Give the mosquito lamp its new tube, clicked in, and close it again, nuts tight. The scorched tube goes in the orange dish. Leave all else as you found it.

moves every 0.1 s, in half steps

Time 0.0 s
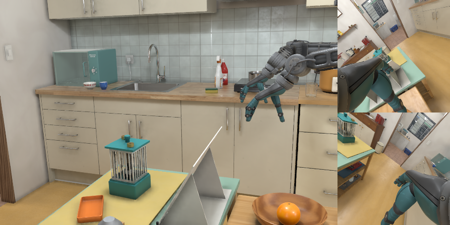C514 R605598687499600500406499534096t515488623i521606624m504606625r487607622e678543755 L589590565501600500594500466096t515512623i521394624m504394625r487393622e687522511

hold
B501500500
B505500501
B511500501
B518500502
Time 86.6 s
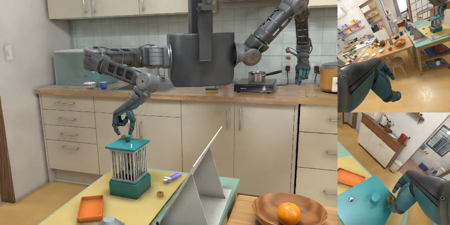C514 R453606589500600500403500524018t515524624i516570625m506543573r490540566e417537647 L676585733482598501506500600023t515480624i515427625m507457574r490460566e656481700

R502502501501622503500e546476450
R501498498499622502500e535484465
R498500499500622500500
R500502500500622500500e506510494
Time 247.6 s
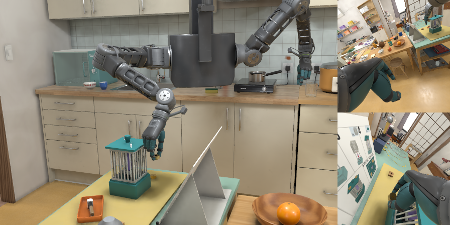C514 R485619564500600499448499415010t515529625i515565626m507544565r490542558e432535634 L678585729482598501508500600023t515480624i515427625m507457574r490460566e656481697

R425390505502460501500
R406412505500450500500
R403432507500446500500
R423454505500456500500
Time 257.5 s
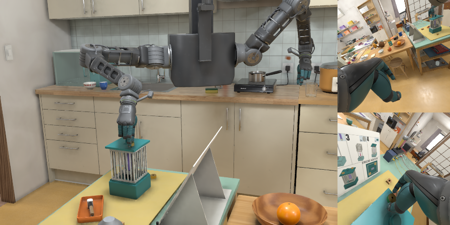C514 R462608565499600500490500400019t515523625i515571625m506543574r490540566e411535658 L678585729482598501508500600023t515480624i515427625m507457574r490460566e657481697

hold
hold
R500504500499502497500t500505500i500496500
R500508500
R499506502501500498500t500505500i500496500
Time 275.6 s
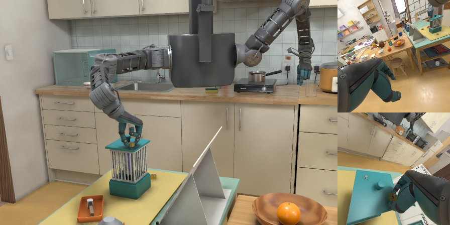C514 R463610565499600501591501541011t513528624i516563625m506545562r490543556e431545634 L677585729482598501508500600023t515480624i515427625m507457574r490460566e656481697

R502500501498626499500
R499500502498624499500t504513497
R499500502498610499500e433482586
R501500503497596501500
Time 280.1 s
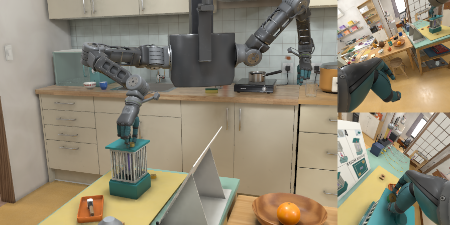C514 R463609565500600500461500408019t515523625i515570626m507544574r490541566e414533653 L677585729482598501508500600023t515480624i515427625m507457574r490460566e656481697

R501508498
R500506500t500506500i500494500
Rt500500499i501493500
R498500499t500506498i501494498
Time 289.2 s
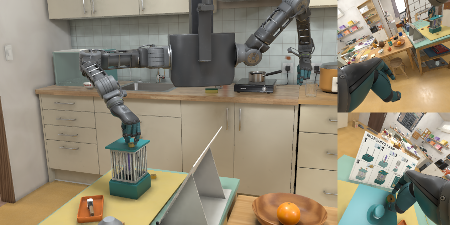C514 R463607565500600500579500438018t514524624i515568625m507545563r490542556e410541659 L677585729482598501508500600023t515480624i515427625m507457574r490460566e656481697

R500494500500422500500m500499505r500498505
R500496500500410500500i500501500m500500506r500497506
R502498501500400500500m500500506r500498506
R503504499500396500500m500500505r500500505
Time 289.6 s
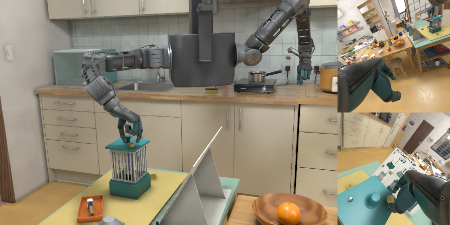C514 R463606565500600499600500499019t514523625i515570625m507544570r490540562e417544649 L677585729482598501508500600023t515480624i515427625m507457574r490460566e656481697

R503510499500396500500m500499504r500501504
R500514500500398500500m500499503
R499514502500412500500
R500508500501450503500r500500501
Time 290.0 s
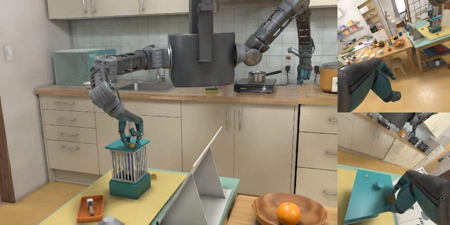C514 R463609565502600499580499560019t514523625i515570625m507543573r490541565e432547634 L678585729482598501508500600023t515480624i515427625m507457574r490460566e656481697

R500504500501482503500
R497500501
hold
hold
hold
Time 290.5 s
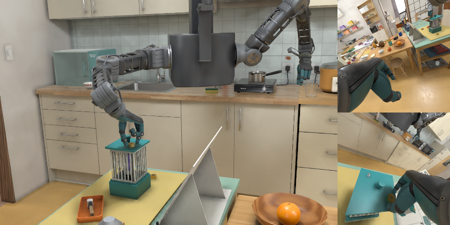C514 R463609565500600500578500562019t514523625i515570625m507543573r490541566e434547632 L677585729482598501508500600023t515480624i515427625m507457574r490460566e656481697

hold
hold
R500502500
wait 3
R497504501t501506500i500495500
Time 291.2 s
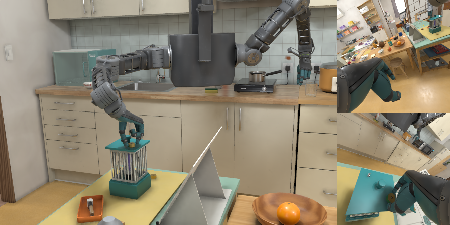C514 R463609565500600500578500562019t514523625i515570625m507543573r490541566e434547632 L677585729482598501508500600023t515480624i515427625m507457574r490460566e656481697

R495508501502500501500
Rt500506500i500495500
Rt500505500i500495500
Rt500501499i500498499
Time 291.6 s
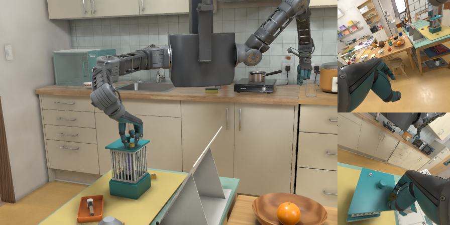C514 R462610565500600500578500562011t515528625i515565626m507543574r490541566e434547632 L677585729482598501508500600023t515480624i515427625m507457574r490460566e656481697

R500500500500508500500t501508497i501491497m500500499r500500499
R500502500499546502500t502516495i503484495m500500497r500500497
R498500499499582502500t502520494i503481494e430486559
R497498501500566500500m500500497r500500497
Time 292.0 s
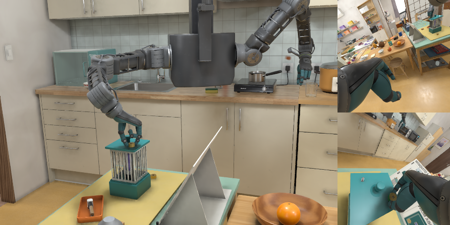C514 R462610565499600500595501530009t513530624i516564625m507543571r490541563e427546638 L677585729482598501508500600023t515480624i515427625m507457574r490460566e656481697

R500498500501530498500t504519494m500500497r500500497
Rm500500497
Rt506519494m500500497r500500497
hold
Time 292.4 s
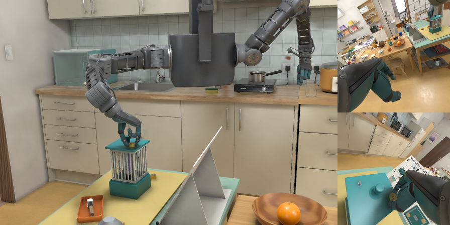C514 R462610565500600501597500525009t513530624i516564625m507543567r490541560e424546640 L677585729482598501508500600023t515480624i515427625m507457574r490460566e656481697

Rm500500497r500501497
hold
hold
R498500499500534500500t506519494m500501498r500501498
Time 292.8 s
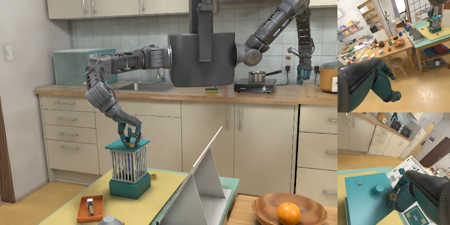C514 R462610565500600501597500523009t513529624i516564625m507543565r490542557e424546640 L677585729482598501508500600023t515480624i515427625m507457574r490460566e656481697

R498500499500562500500
R497500501498552499500
hold
hold
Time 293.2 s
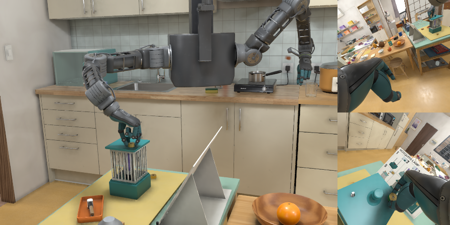C514 R462610565500600500600500495010t513530624i516564625m507544563r490542556e418545647 L678585729482598501508500600023t515480624i515427625m507457574r490460566e656481697

hold
hold
R499500497501532503500
R499500497501560503500
R498498499500550500500
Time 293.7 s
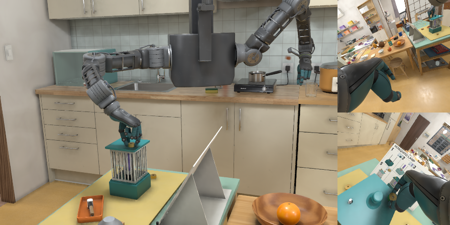C514 R462610565499600500597501475010t514530624i516564625m507544563r490542556e415544651 L678585729482598501508500600023t515480624i515427625m507457574r490460566e656481697

Rt507519494m500501499r500501500
hold
R498500499
hold
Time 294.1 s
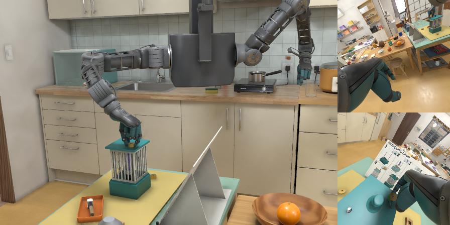C514 R462610565500600500594500467010t513530624i516564625m507545562r490543556e414544653 L678585729482598501508500600023t515480624i515427625m507457574r490460566e656481697

hold
R498500499500526500500t509519494
R498500499500548500500
R498498499500540500500
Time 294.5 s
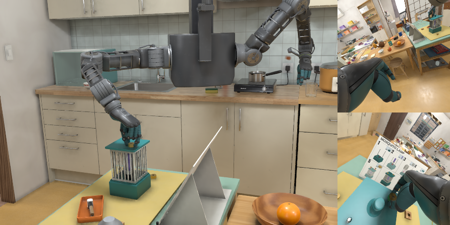C514 R462610565500600500586500449010t514530624i516564625m507545562r490543556e412543656 L678585729482598501508500600023t515480624i515427625m507457574r490460566e656481697

hold
hold
R498500499
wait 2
R498498499t505510497i501491497
R500496500t499500500i500499500
R500490500t500498500i500502500
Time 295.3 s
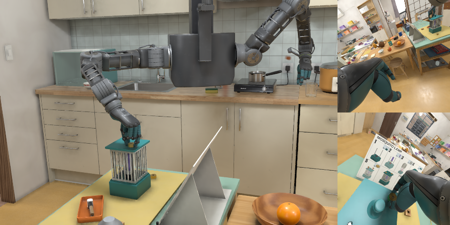C514 R462610565500600500584500446011t513529624i516565625m507545562r490543556e411543657 L678585729482598501508500600023t515480624i515427625m507457574r490460566e656481697

R500484500499496502500t501496500i500504500
R498482499500462500500t501496500i500504500
R500488500500424500500
R503492499501400498500t501498500m500499505r500498504
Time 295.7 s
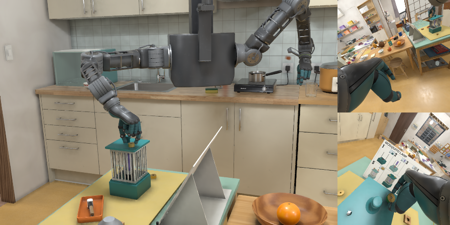C514 R462607565499600500595501469018t513524624i516569626m507545562r490543556e414544653 L677585729482598501508500600023t515480624i515427625m507457574r490460566e656481697

R504494500501394498500i499501500m500499506r500497506
R503498499501394498500m500500506r500497507
R502502501500394500500m499500506r500499506
R502506501500394500500m499500505
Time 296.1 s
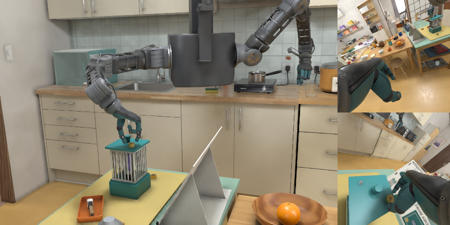C514 R462607565500600499591500542019t514524624i515570626m507544570r490540563e428546637 L677585729482598501508500600023t515480624i515427625m507457574r490460566e656481697

R502508501502392501500m500500502
R502512501501392503500m500500502r500500501
R502514501501398503500
R500510500501432503500
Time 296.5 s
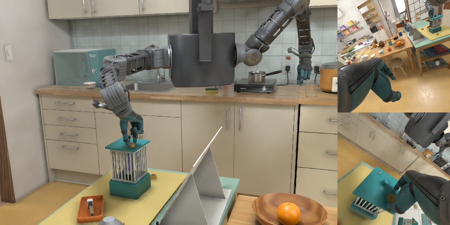C514 R462609565501600500538500593019t514524624i515570626m506544573r490540566e444547626 L678585729482598501508500600023t515480624i515427625m507457574r490460566e656481697

R500504500501470503500m500500501
R497500501
hold
hold
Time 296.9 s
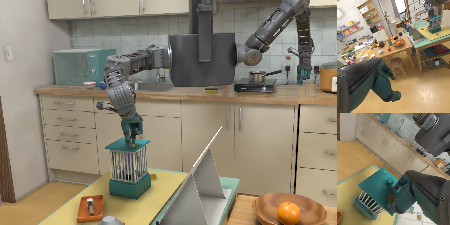C514 R462609565500600500525500597019t514524624i515570626m506544574r490540566e446547625 L677585729482598501508500600023t515480624i515427625m507457574r490460566e656481697

hold
R500506500t501504500i500494500
R500510500
Ri500494499
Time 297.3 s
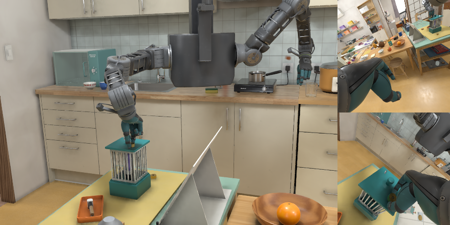C514 R462610565499600500525500597013t515526624i515565626m506544574r490540566e446547625 L677585729482598501508500600023t515480624i515427625m507457574r490460566e656481697

Rt500504500i500494499
Rt500499500i500497500
R500500500500506500500t500506499i501493499
R500500500500528500500t501513496i502486495m500500497r500500497
R500500500500552500500t502520494i503481493
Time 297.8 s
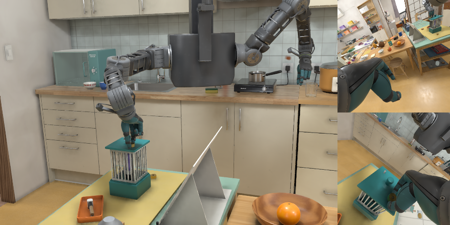C514 R462610565499600500532500595011t515528624i516563625m506544573r490540565e445548625 L678585729482598501508500600023t515480624i515427625m507457574r490460566e656481697

R500500500500566500500m500500497r500500497e460498520
R501500498501564498500t505520494i503482493m500500497r500500497
R501498498499542497500m500500497
Rt510520495m500500497r500500497
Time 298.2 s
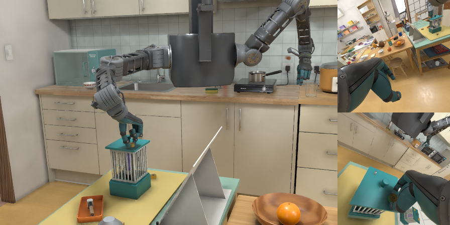C514 R462611566500600501567500574010t509528623i517562625m506544569r490540561e438548629 L677585729482598501508500600023t515480624i515427625m507457574r490460566e656481697

hold
R502498497500500500500t512520494i501483494m500500497r500501497
hold
Rt513520494m500500497r500501498
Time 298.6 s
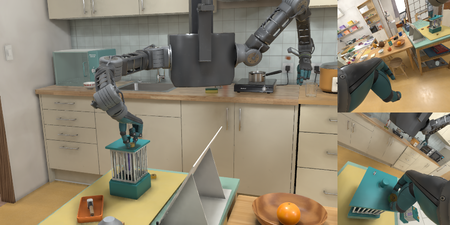C514 R462610566500600500568500574010t509529624i517562625m506544566r490541558e438548630 L677585729482598501508500600023t515480624i515427625m507457574r490460566e656481697

Rt510515496i501486496
Rt503505499i500495499m500500501r500500501
Rt499499500i500501500
Rt500497500i501503500
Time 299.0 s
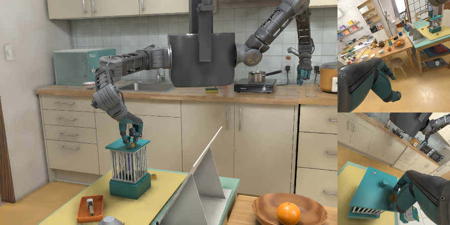C514 R462610566500600500568500574012t508527624i516564626m507544566r490541558e438548630 L677585729482598501508500600023t515480624i515427625m507457574r490460566e656481697

Rt500495500i500505500
R501498498t504493500i499507499m500500504r500499503
R501494503500496500500t505495501i499507500m500500506r500499505
R506468517500476500500t505498501i499504500m500500506r500499506
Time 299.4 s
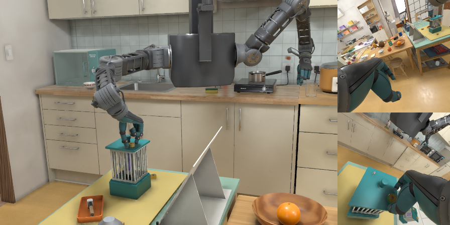C514 R463609566500600500566500575022t512521624i516572625m506544571r490540562e438547630 L677585729482598501508500600023t515480624i515427625m507457574r490460566e656481697

R514442536500450500500m500500504
R525452556500420500500t502501500i499500500r500500503
R532480572500400500500m500500502e487468511
R535498581500388500500e493442508
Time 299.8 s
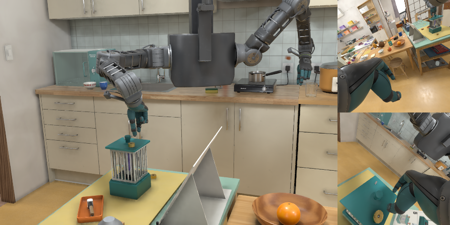C514 R468602578500600499513501599022t515522624i515573625m507544574r490540566e435542631 L678585729482598501508500600023t515480624i515427625m507457574r490460566e656481697

R534500583500384500500e494432510
R532504584502384501500e493448512
R533510585502386501500e488476512
R534528583502388501500e483498513
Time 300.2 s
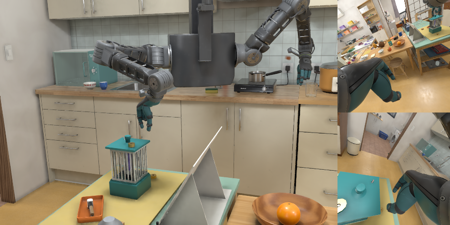C514 R475603595500600499436501577022t515522624i515573625m507544574r490540566e432531634 L678585729482598501508500600023t515480624i515427625m507457574r490460566e656481697

R533548578502392501500e489508507
R525584559502418501500e500524496
R515614537503450499500e514538485
R509632517501478498500
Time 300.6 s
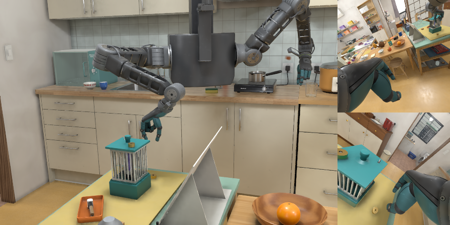C514 R480622606500600500406500535022t515522624i515573625m507544574r490540566e432536633 L677585729482598501508500600023t515480624i515427625m507457574r490460566e656481697

R503634506
R500628500
R500618500500500500500
R500590500
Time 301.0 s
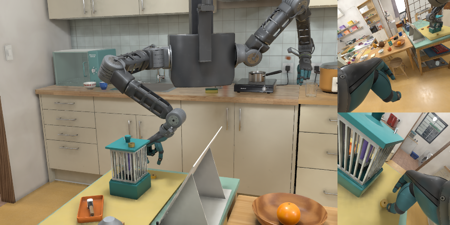C514 R480648606500600500406499534022t515522624i515573625m507544574r490540566e439548629 L678585729482598501508500600023t515480624i515427625m507457574r490460566e656481697

R500558500
R498526499
hold
hold
hold
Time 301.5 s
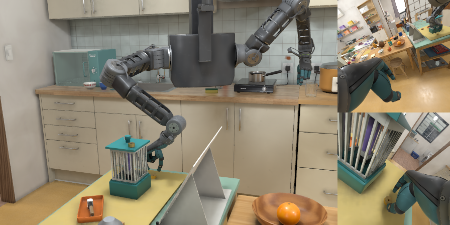C514 R480653606500600500406500534022t515522624i515573625m507544574r490540566e441552628 L677585729482598501508500600023t515480624i515427625m507457574r490460566e656481697

hold
R498518503
R497536505
R497540505
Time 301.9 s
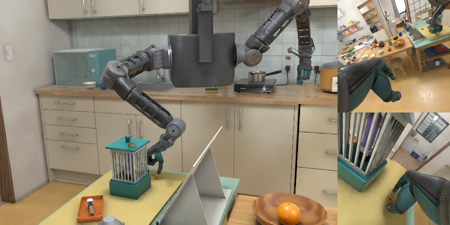C514 R479657606500600500406500534022t515522624i515573625m507544574r490540566e441554628 L677585729482598501508500600023t515480624i515427625m507457574r490460566e656481697

R499530502
R500518500
R500512500
hold
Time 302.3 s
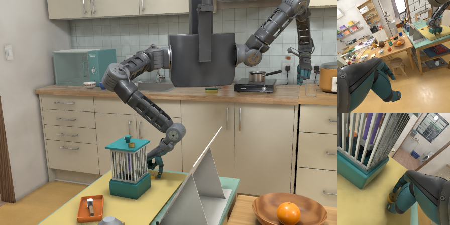C514 R479661606500600500406500534022t515522624i515573625m507544574r490540566e443557628 L677585729482598501508500600023t515480624i515427625m507457574r490460566e656481697

hold
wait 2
R500500500t500505500i500495500
R500502500
Rt500505500i500495500
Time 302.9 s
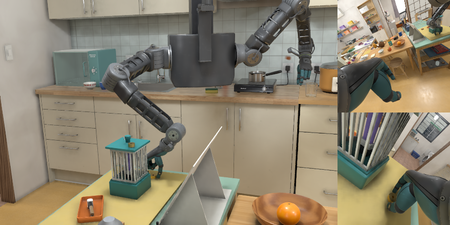C514 R479661606500600500406500534016t515525624i515569625m507544574r490540566e443557628 L677585729482598501508500600023t515480624i515427625m507457574r490460566e656481697

Rt500504500i500495500
Rt500504500i500495500
Rt500505500i500495500
Rt500501499i500498499
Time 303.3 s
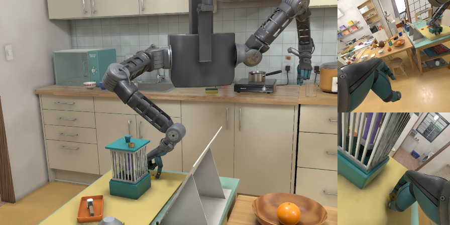C514 R479661606500600500406500534012t515528625i515566626m507544574r490540566e443557628 L677585729482598501508500600023t515480624i515427625m507457574r490460566e656481697

Rt501505498i501494498m500500499r500500499
Rt500507498i501492498m500500497r500500497
Rt501508498i501493498
Rm500500497r500500497
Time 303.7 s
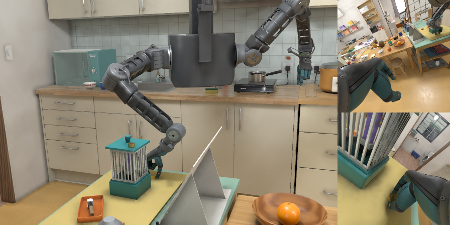C514 R479661606500600500406500534011t515528624i515564625m507544572r490540563e443557628 L677585729482598501508500600023t515480624i515427625m507457574r490460566e656481697

Rm500500497r500500497
Rm500500497
Rt500507499m500500497r500500497
R500490500
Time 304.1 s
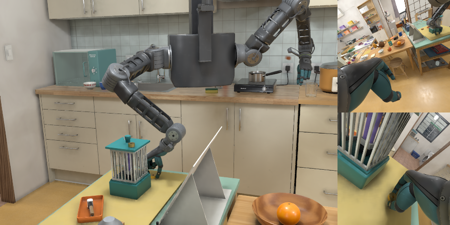C514 R479661606500600500406500534011t515528624i515564625m507544568r490540560e443557628 L677585729482598501508500600023t515480624i515427625m507457574r490460566e656481697

R500444500m500500497r500501498e484466504
R500394500e469436509
R498366499
R496362500i501494499m500500498r500501499
